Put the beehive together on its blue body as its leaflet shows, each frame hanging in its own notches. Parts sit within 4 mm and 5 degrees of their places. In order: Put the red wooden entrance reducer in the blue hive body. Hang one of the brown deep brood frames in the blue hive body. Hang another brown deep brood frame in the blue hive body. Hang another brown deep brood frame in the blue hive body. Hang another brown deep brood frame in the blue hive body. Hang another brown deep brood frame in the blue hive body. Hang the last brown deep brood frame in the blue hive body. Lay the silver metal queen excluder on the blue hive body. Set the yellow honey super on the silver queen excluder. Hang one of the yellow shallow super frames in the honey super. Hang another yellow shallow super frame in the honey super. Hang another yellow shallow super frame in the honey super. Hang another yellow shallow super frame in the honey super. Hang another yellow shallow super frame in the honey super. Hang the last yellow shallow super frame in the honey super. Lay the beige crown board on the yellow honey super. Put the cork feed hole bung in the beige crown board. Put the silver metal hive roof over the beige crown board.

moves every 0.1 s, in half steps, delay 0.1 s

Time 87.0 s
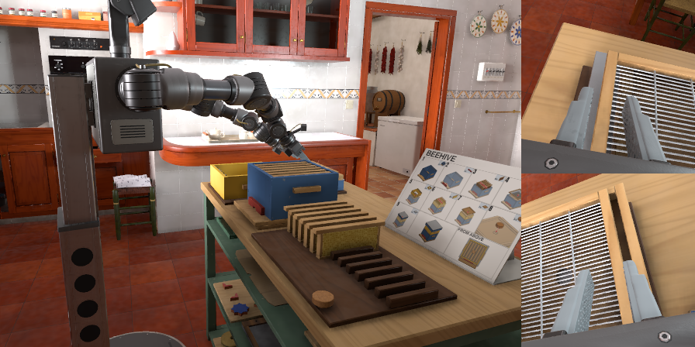C513 R551579649563570532533513407030e493502571 L545583709577558527533500406030e433518685

R507520501
hold
hold
hold
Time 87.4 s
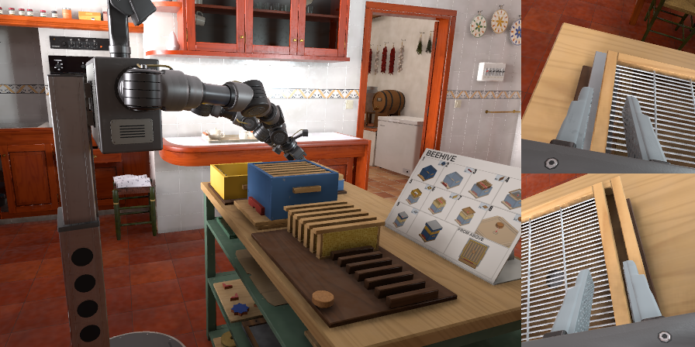C513 R552583649563570532534513407030e492508572 L544583709577558527534500406030e433518685

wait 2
R500512500 L498512501
R500524500 L498526501
R500532500 L497534499502498499500
R502526499 L500526500
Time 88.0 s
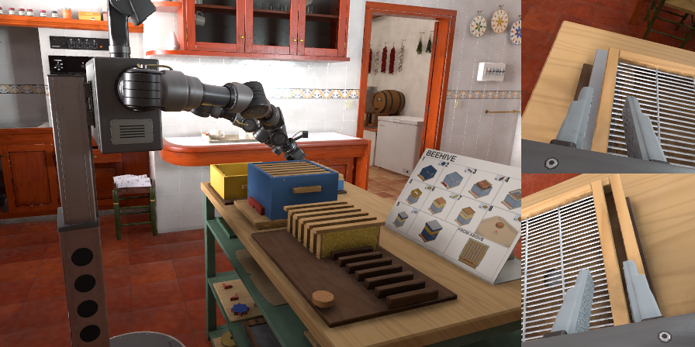C513 R552585649563570533534513407030e491510572 L544585709577558527534500406030e433519684

R499518498 L499516498
hold
R500500500 L499502498
R500500500500500500470 L500502500500500500470
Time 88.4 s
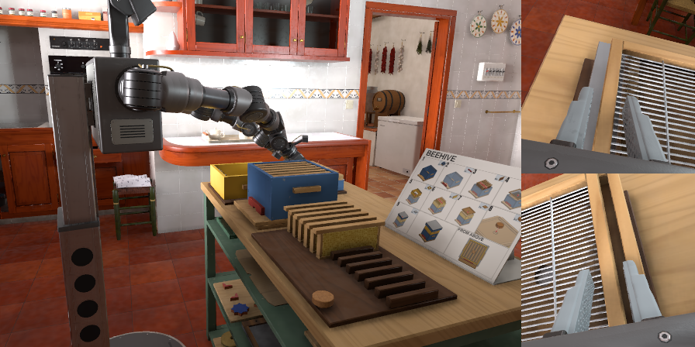C513 R552589649564570533534513407030e490513573 L544588709577557528534500406030e433522683

hold
hold
hold
hold
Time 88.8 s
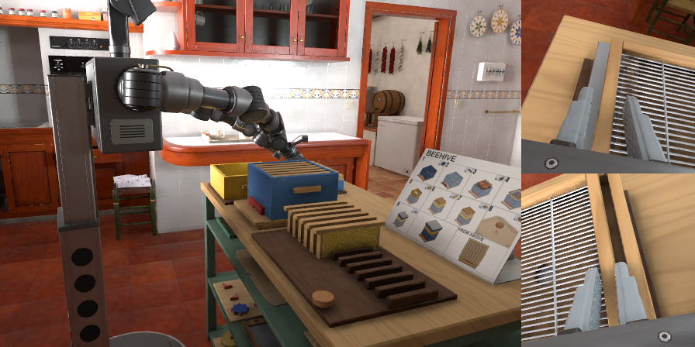C513 R552589649563570533534513407015e490513573 L544588709577557528534500406030e433522683

hold
hold
hold
R502498499 L499500503
R502486499 L499488503
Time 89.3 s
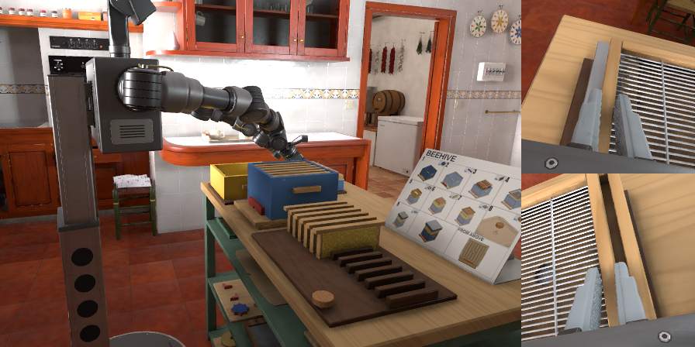C513 R552589649563570533534513407015e490513573 L544588709577557528534500406014e433522683

R502470499 L499472503
R500440500 L499440503
R499414498 L498414501
R498390495 L498388496
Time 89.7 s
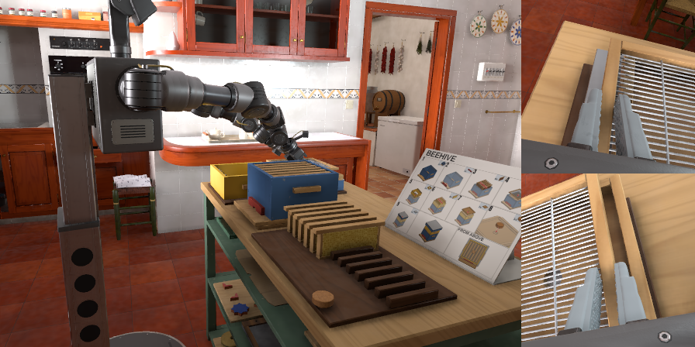C513 R553582649564570532534513407015e492509572 L544582709577557528534500406014e433519685

R495384485 L496382486e489416525
R490394458 L492392462
R486414430 L485412432
R480450400 L479448402
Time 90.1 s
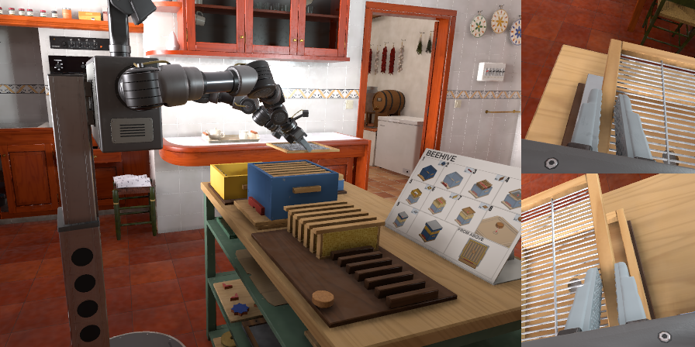C513 R551560642564570532534513407015e499489562 L543560702577557529535500406014e429501691

R478478385 L477474388
R476498377 L475494380
R477504379 L476498382
R475504380 L476500382e524492470
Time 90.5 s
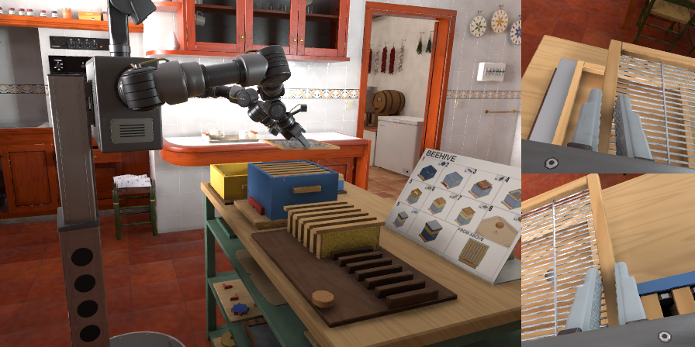C513 R547556623564570533534513407015e507483546 L539557682577557529535501406014e430498691

R474506378 L473500381e529494463
R474506378 L473500381e538498457
R476504377 L475500380e538504448
R475506375 L475502380e543506439
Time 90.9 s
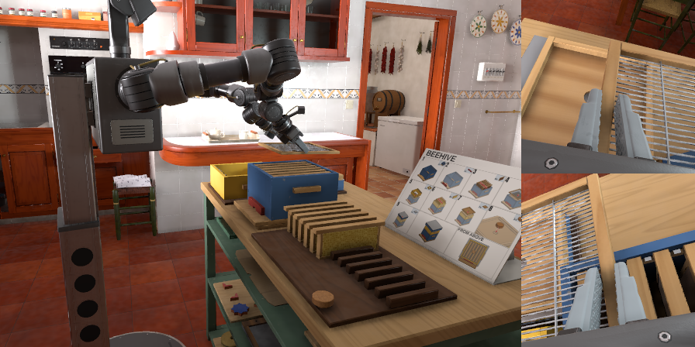C513 R541557597564570533534513407015e513480521 L533557656577557529535501406014e438498681

R475506375 L474502378e545508430
R474506378 L475500380e547508422
R475506380 L474500382e545510414
R475506389 L476502392e540504412
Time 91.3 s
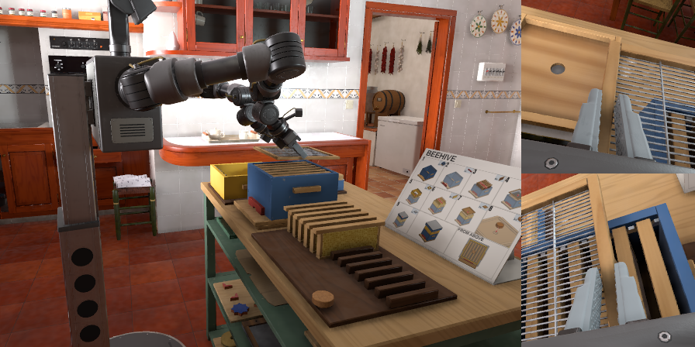C513 R537557576564570533534513407015e514479505 L529558636577557529535501406014e445499671

R479506402 L479502404e535484412
R484500429 L486496430e525468428
R490502452 L489498455e515462445
R492502477 L493502479498500501500e509478470
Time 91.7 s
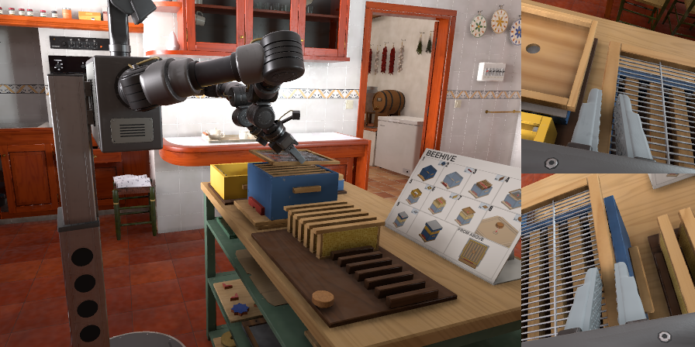C513 R533558558563570533534513407014e511481484 L525558617577557529535501406014e452495652

hold
hold
hold
hold
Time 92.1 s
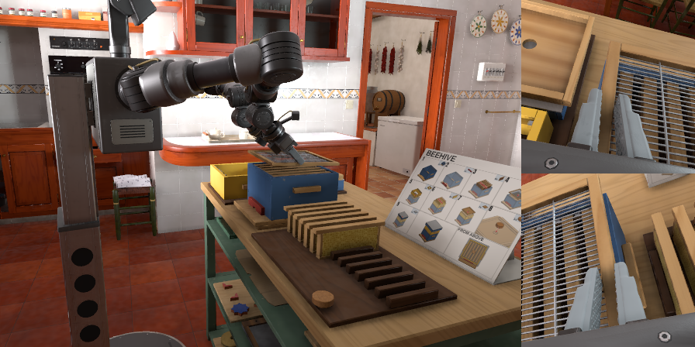C513 R533558557563570533534513407014e510481483 L525558617577557528534500406014e453494650

R498512496501500497500 L497510499501500497500e500498496
R499524498500500496500 L497522499500500496500e505494487
R499530498500500496500 L497530499500500496500
R500528500 L498528501501500497500
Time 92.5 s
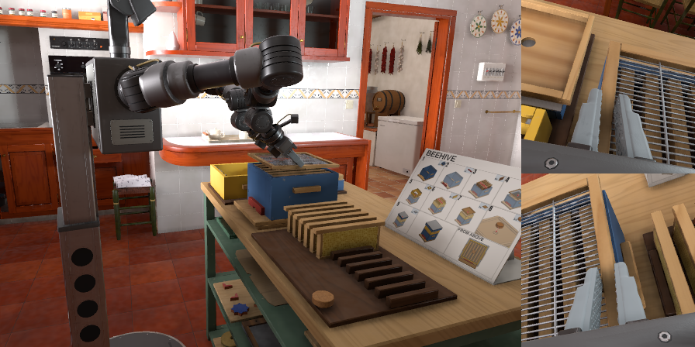C513 R533561557565569533534513407014e511483483 L525561617578556529535500406014e453493649

R499526498 L496526502
R500522500500500500514 L498520501502500499514
R499512498500500500512 L498512501500500500512
hold
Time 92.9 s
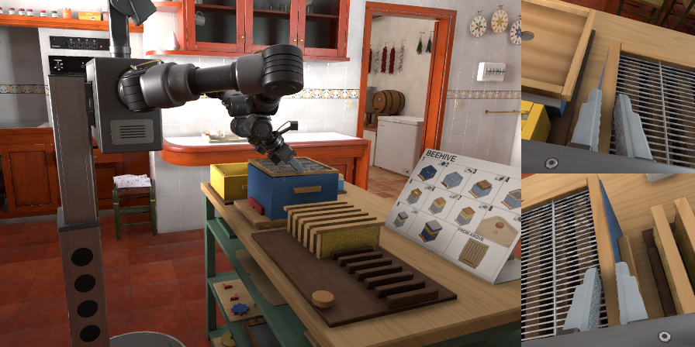C513 R533566557565569533534512407024e511488482 L525566617578555529535500406015e453496648

L498500501500500500500
hold
L500500500
hold
R500500500
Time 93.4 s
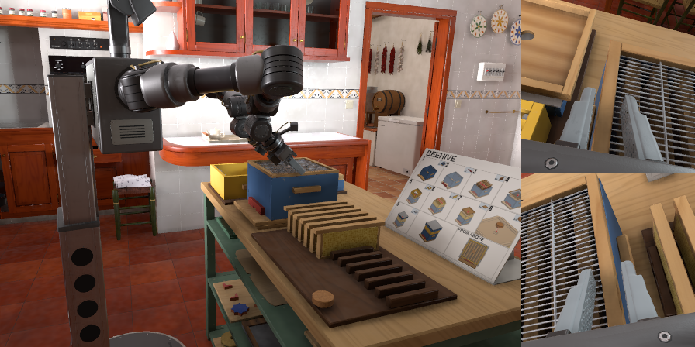C513 R533566557565569533534512407026e511489482 L525566617578555529535500406026e453497648

hold
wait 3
R500482500 L498478501
R502464495500500500505 L495458504500500500526e494468507
R512454473498500501500 L476450530497500503500e486430524
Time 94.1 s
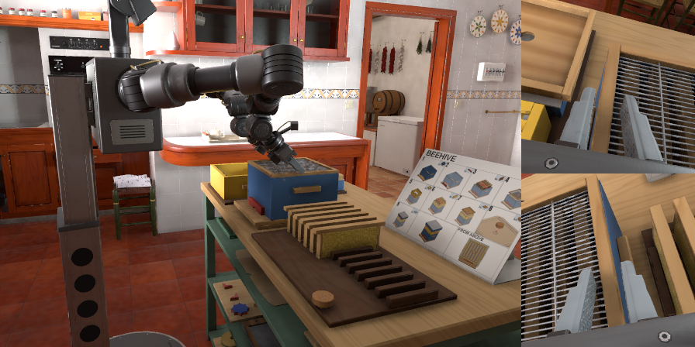C513 R533565557565569533534512407026e511488482 L524564617578555529535500406026e453496648

R523460444495500504500 L450462559497500508500e474410544
R537474420492500508500 L431480585495500513500e463424573
R546490405489500509500 L421498594495500518500e453452595
R549508399486500513500 L420514597492500521500
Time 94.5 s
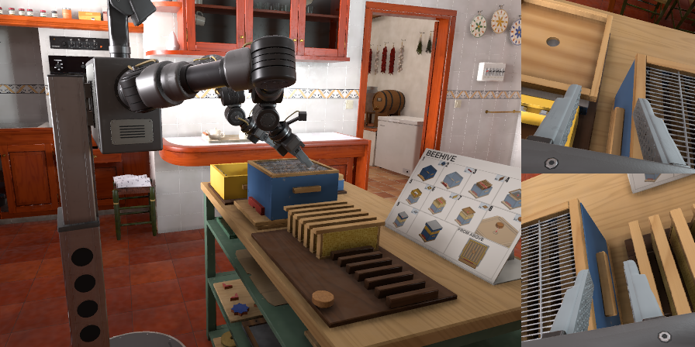C513 R540558542562573530534509406031e503486464 L513557631574561527534500406052e447480661

R548514402484498514500 L418522597493500523500
R541516414482498514500e466508447 L417528594492500526500
R533516426484500514500e478498470 L416532592491500528500
R523514444487500510500 L416534592489500529500
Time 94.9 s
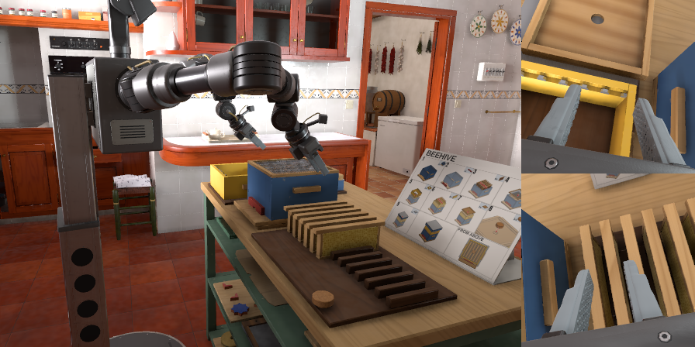C513 R548561527555580523535503406031e497489453 L499561647565572524534500406052e438479677

R515510460491500509500 L414534593489500529500
R507504482 L415534590491500528500
L415534590491500528500
L417534589491500528500
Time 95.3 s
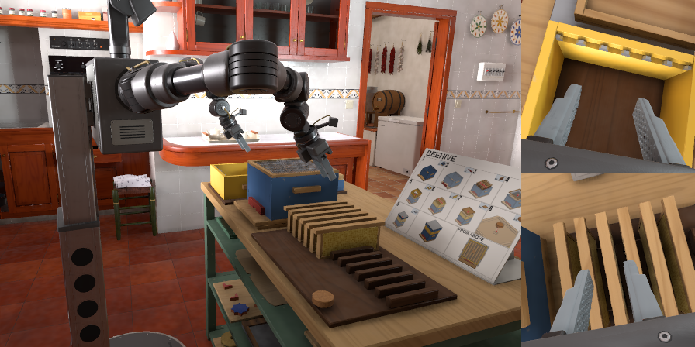C513 R550562520551584519535500406031e495488451 L482568664550585518534500406052e420482697

L419534588490500526500
L437544576492500521500
L459554560494500516500
L485552535496500511500
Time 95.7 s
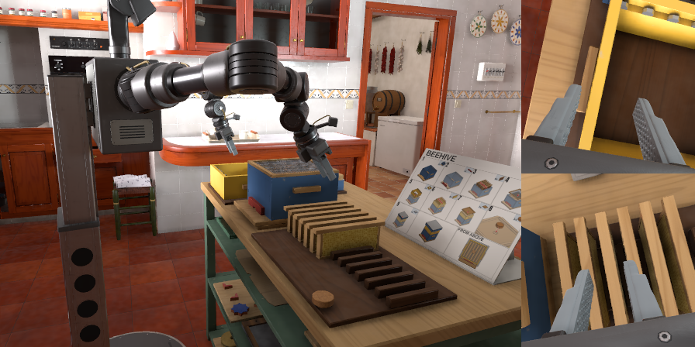C513 R550562520551584519534500406031e495488451 L468577682535593512534500406052e401488710

L501542517
L506522504
hold
hold
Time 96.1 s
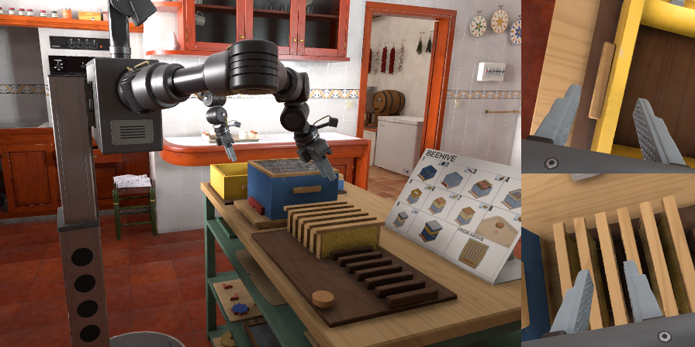C513 R551563520551584519534500406031e495488451 L468583684533594512534500406052e401492710

hold
hold
L505514502501500502500
L511528504
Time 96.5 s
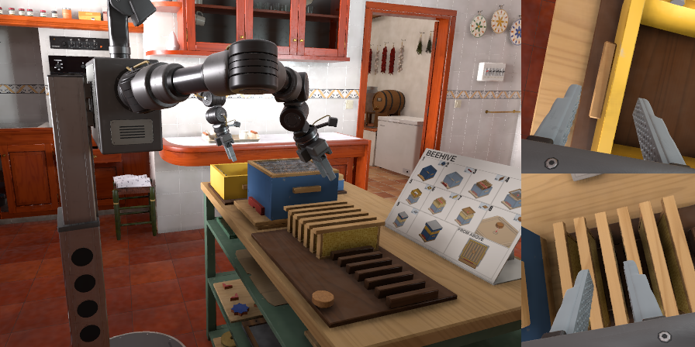C513 R550562520551584519534500406031e495488451 L468583684532594512534500406052e402492710

L515544504
L518550507
L517554508
L518552507e519530494
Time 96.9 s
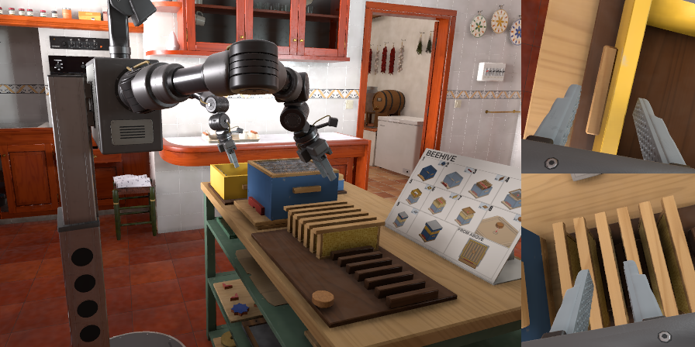C513 R550562520551584519534500406031e495488451 L471592685532594512534500406052e404497709

L515542504
L511530504
hold
hold
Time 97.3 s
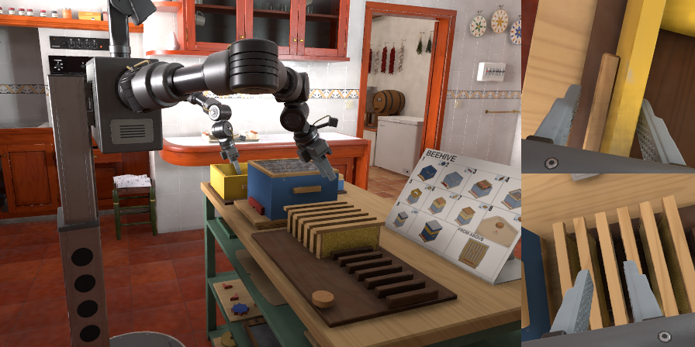C513 R550563520551584519534500406031e495488451 L473600686532594512534500406052e407503708

L500498500
L500500500500500500460
L500500500500500500460
L500500500500500500460
hold
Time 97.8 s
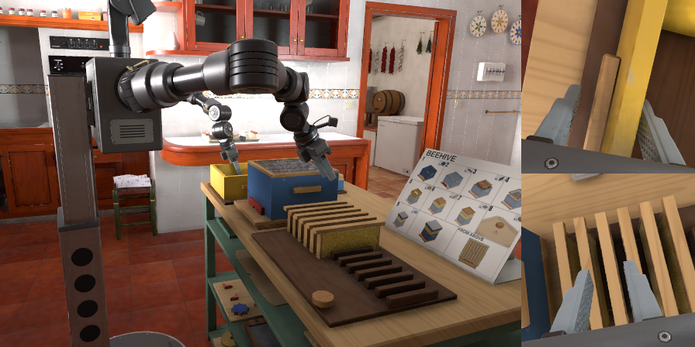C513 R550562520551584519534500406031e495488451 L473600686532594512534500406045e407503708

L500500500500500500461
hold
L498492501
L498480501
L502460499
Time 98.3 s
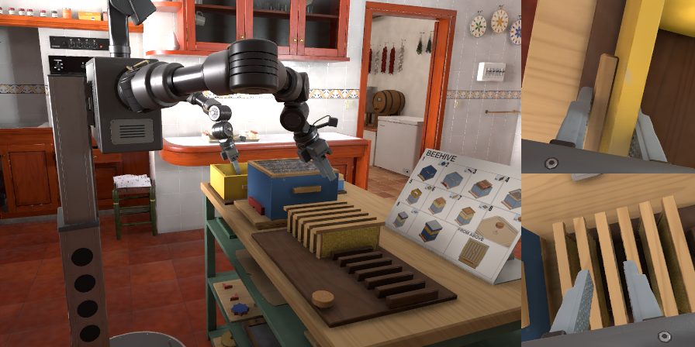C513 R550562520551584519534500406031e495488451 L473599686532594512534500406031e407503708

L504436494
L506412489
L503386488
L504372489e477426503
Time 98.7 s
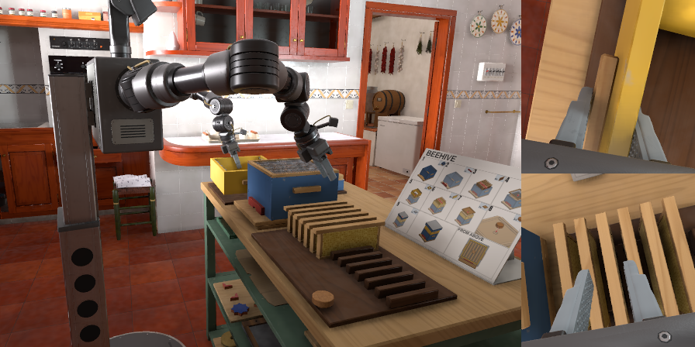C513 R551563520551584519534500406031e495488451 L474590686530594515534504406031e408496707

L504368489e478420499
L505374487e480420494
L507372486e479426492
L516380473e493434484
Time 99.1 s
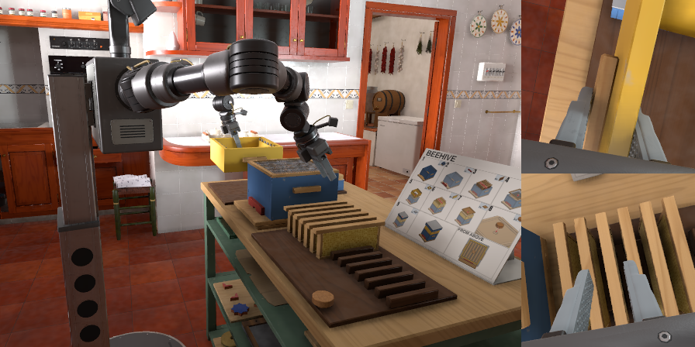C513 R550562520551584519534500406031e495488451 L474563684530594514534504406031e405477705

L529392452e513438470
L546420427e540438452
L558454409e558448437
L565480399e567470435
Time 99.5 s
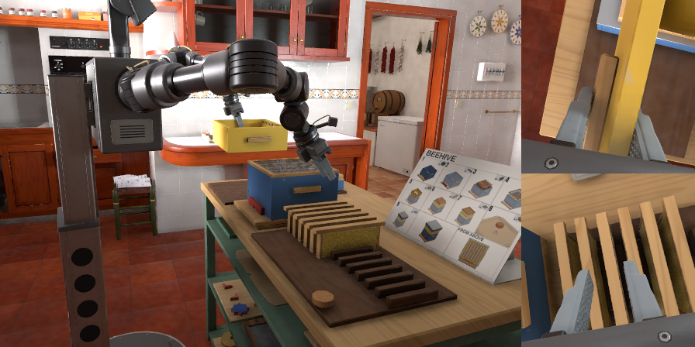C513 R550562520551584519534500406031e495488451 L481546675530594515535504406031e413465695

L567494394e573490433
L566496392e572500431
L563498395e567504429
L563496395e563506424
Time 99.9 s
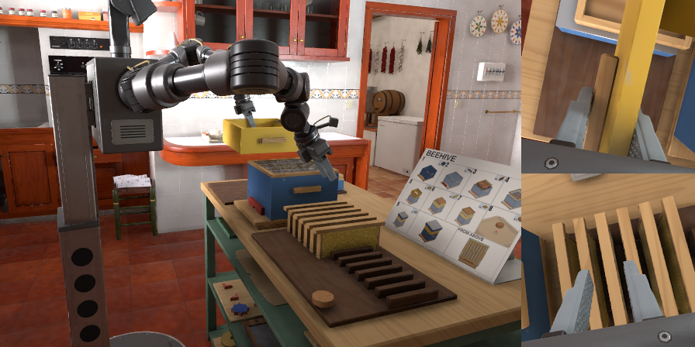C513 R551563520551584519534500406031e495488451 L492545658530594516535504406031e426463683

L563496395e557508422
L565496395e553510417
L565496395e550512415
L560496403e542514418
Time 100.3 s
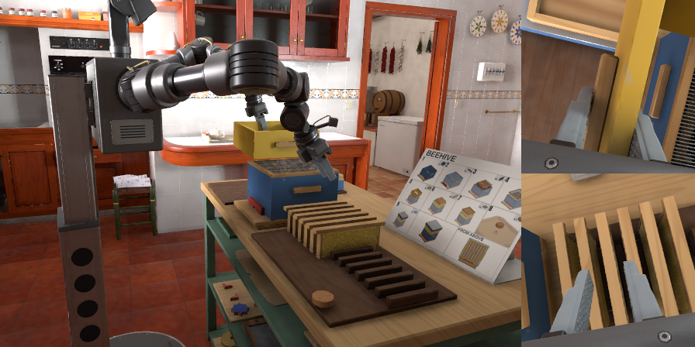C513 R551563520551584519534500406031e495488451 L505546637530594515535504406031e439464664

L553496413e534514424
L541496434e522512442
L529494452e514510463
L518494472e506506484
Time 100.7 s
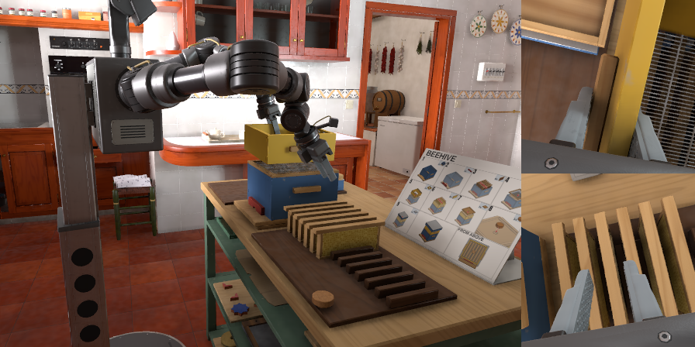C513 R551563520551584519534500406031e495488451 L516546620530594515534504406031e447466646

L508494488e500504504
Le496500515
L497492499489500496500
hold
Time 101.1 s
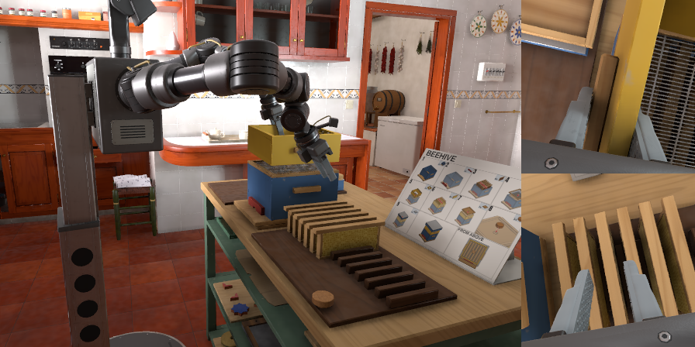C513 R551563520551584519534500406031e495488451 L519546617531594515534504406031e449467642

L497494499489500496500
hold
L499494498
L498496496492500497500
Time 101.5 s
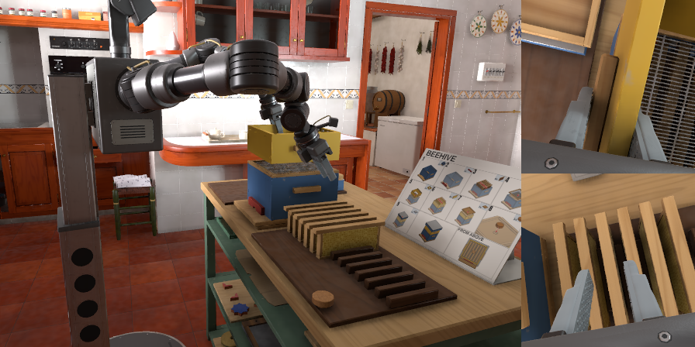C513 R551563520551584519534500406031e495488451 L518546617531594513534501406031e448468643

L499506498489500496500
L499518498
L499526498489500496500
L498526496
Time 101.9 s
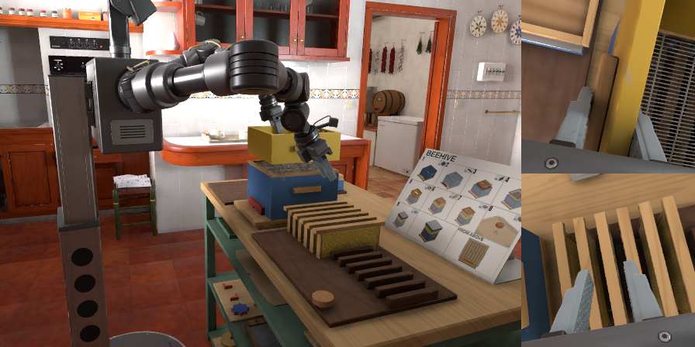C513 R551563520551584519534500406031e495488451 L518548617532594511534500406031e449469645

L498520496
L498516496
L498514496
L499516498500500500515
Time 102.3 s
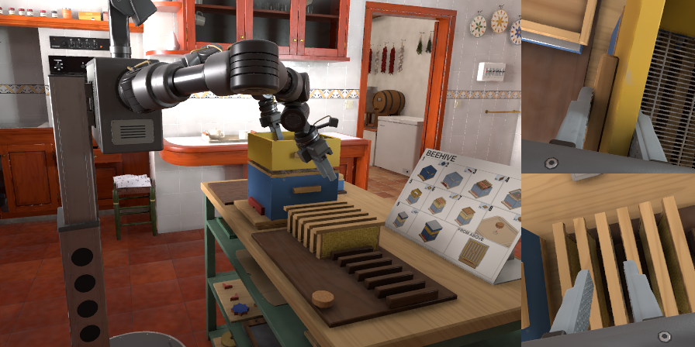C513 R551563520551584519534500406031e495488451 L519554617532594511534499406031e450473646

L499510498500500500514
hold
hold
hold
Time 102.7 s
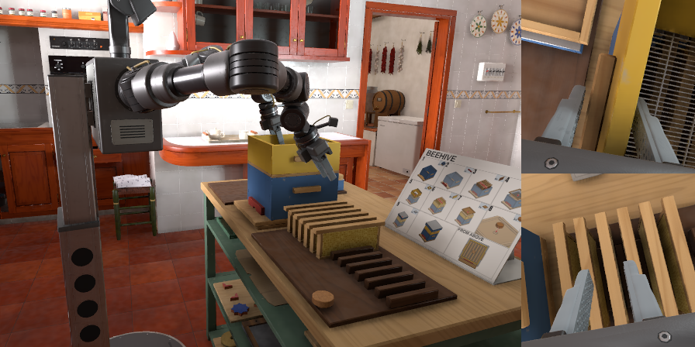C513 R550562520551584519534500406031e495488451 L519556616532594512534500406045e450474644

hold
hold
hold
L500480500
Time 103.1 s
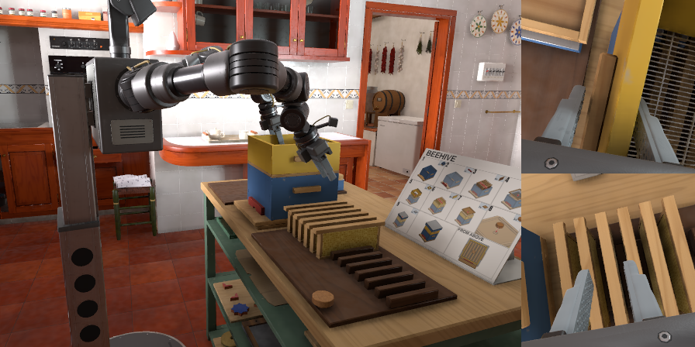C513 R550562520551584519534500406031e495488451 L519556617532594511534499406045e450474645

L498456501
L499422503
R497500503 L496404506499500498540
R491508510501500497500 L484412533499500498540e468438527
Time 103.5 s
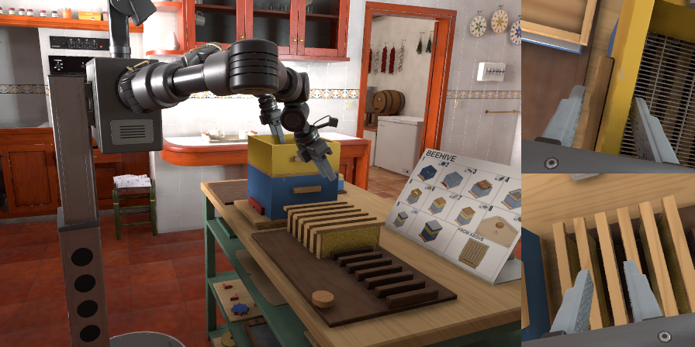C513 R550563520551584519534500406031e495488451 L519549617532594511534499406045e449470645

R484518523501500493500 L470440566500500496536
R473534543502500490500 L460472597502500495500
R464546562503500488500 L454494608503500492500
R459554571506500484500 L453512611503500492500
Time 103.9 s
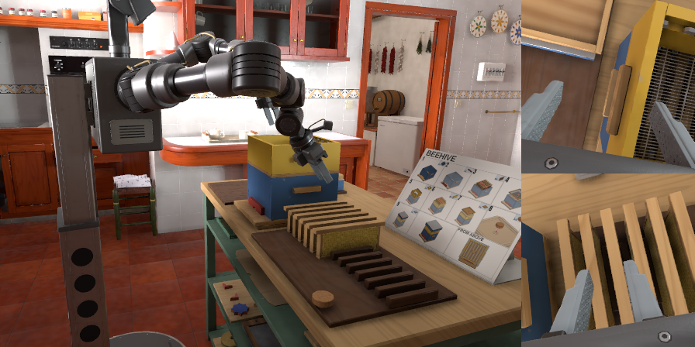C513 R547567525555581520534500406031e499490456 L513536630536593511534498406086e439460661

R459558564506500484500 L454520608504500489500
R468560547506500489500 L453526606504500489500
R479558531503500492500 L455528605506500489500e435516595
R489548514 L455530605506500489500e432520589
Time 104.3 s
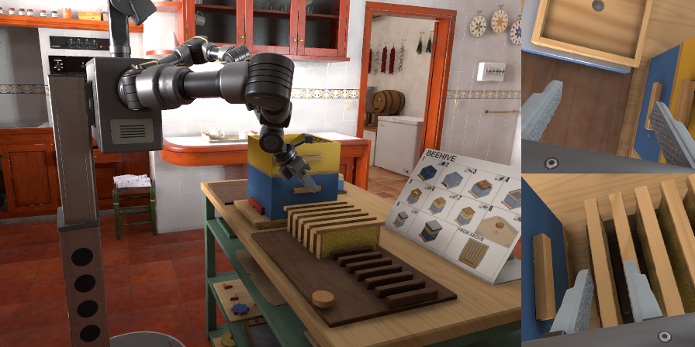C513 R540577536561576522534500406031e504496464 L505539648542590513534498406086e431462677

R494534507501500497500 L455530605505500487500e429526586
R498516501 L453530606503500488500e424532584
L453530606503500488500
L455530605504500489500
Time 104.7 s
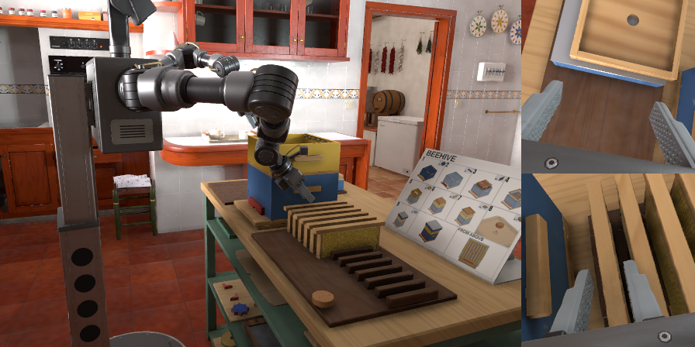C513 R539585538563574522534500406031e506501466 L496545669549586516534499406086e417467694

L456530603504500489500
L459528595504498489500
L466522581504498489500
L476516559503500492500e445522529
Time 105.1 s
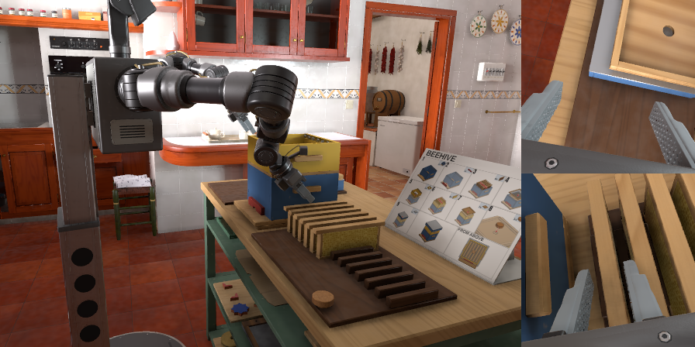C513 R539585538563574522534500406031e506501466 L487551689555581519534498406086e400475708

L483512540
L493504518501500497500
hold
hold
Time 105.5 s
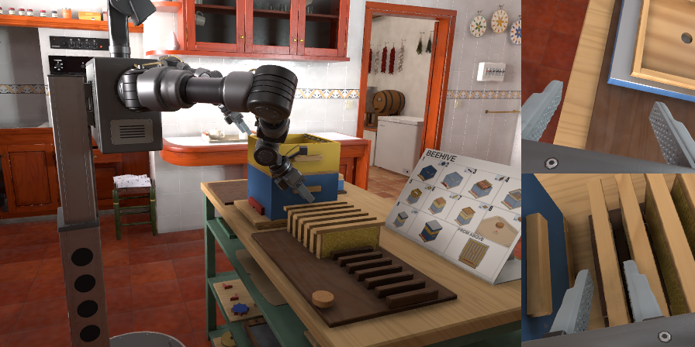C513 R539585538563574522534500406031e506501466 L484553698558579520534498406086e391479712

hold
hold
R500514500
R500528500
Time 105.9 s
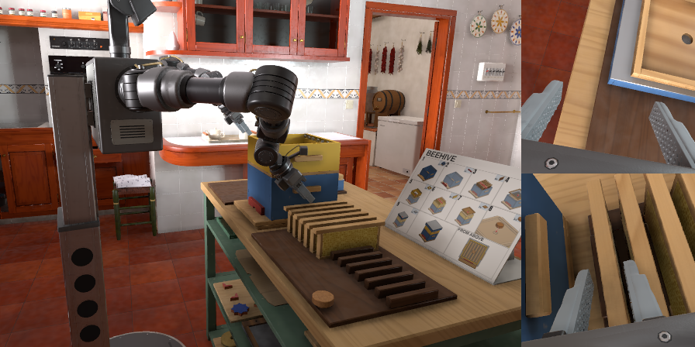C513 R539585538563574523534500406031e506501466 L484553698558579520534498406086e391479712

R500536500
R500530500e500514504
R500518500
hold
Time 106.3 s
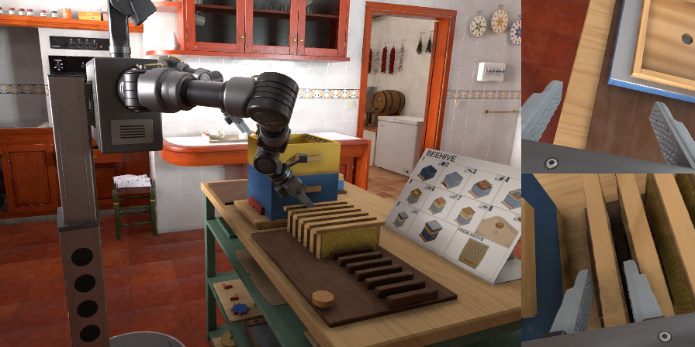C513 R539591538563574522534499406031e506505466 L484553698558579520534499406086e391479712

hold
R497500499501500502469
hold
R500500500500500500500
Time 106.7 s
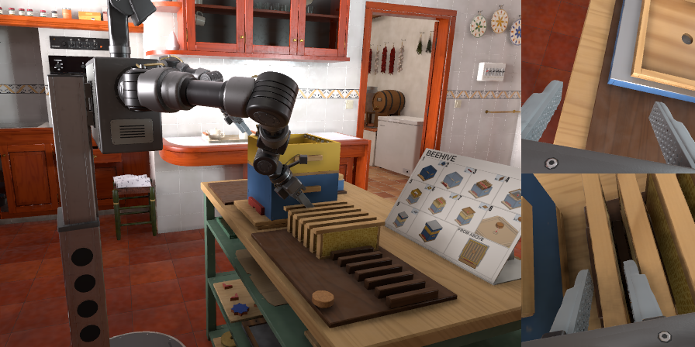C513 R539591538563574523534500406025e506505466 L484553698558579520534498406086e391479712

hold
R500496500
R500480500
R500458500
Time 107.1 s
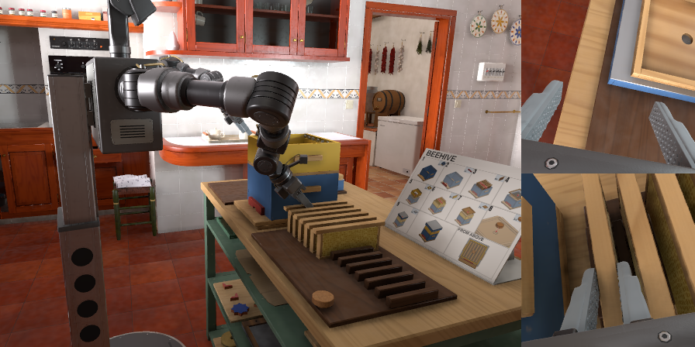C513 R539591538563575522534500406019e506505466 L484553698558579520534498406086e391479712

R500426500
R498400501
R500386500e495420502
R500382500e493416505
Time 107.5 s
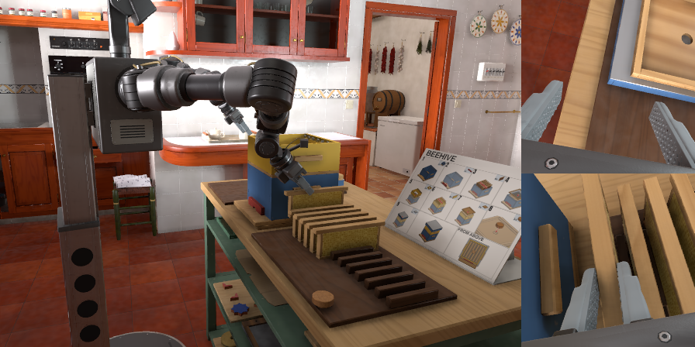C513 R539576538563574523534500406019e505497465 L484553698558579520534499406086e391479712

R500380500e489414505
R500382500
R502380499
R500380500
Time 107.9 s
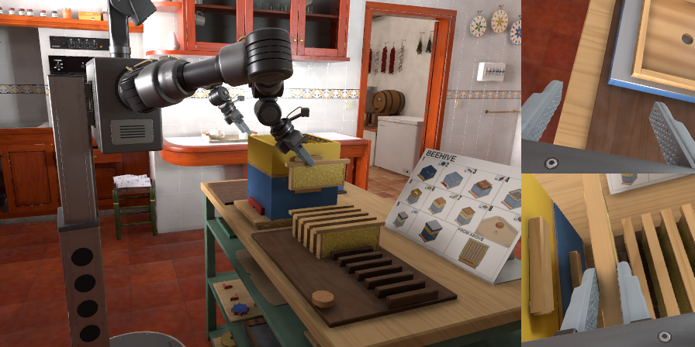C513 R539553538563574523534500406019e503481465 L484553698558579520534499406086e391479712

R500380500e472428495
R498382505e467416499
R493386523e470406520
R485402544e472400545
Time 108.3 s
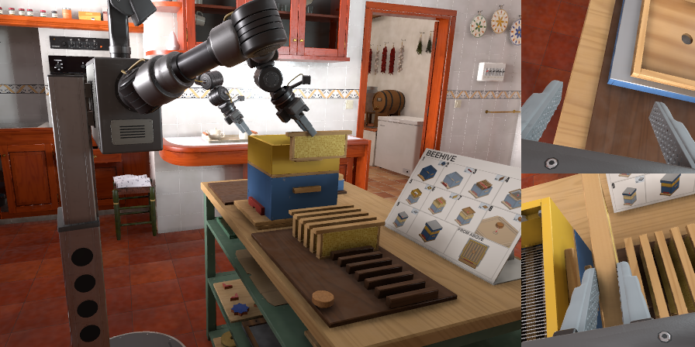C513 R538530538563574523534500406019e498467464 L484553698558579520534499406086e391479712

R474434575e487406580 L498500501
R466466596e500422609
R461492609e510440627
R460502612e506454633
